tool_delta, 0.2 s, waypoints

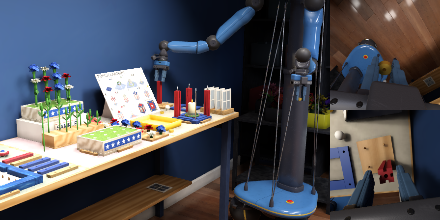R -34 413 2926, -14 97 -22, -85 0 53, 42. L 703 417 2289, -3 100 -5, -99 -3 -9, 24. Base. Camera 1425, 0 21 98, 100 0 0

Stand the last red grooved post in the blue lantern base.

R496500516500500501474 L500500500500500500477 B500500500
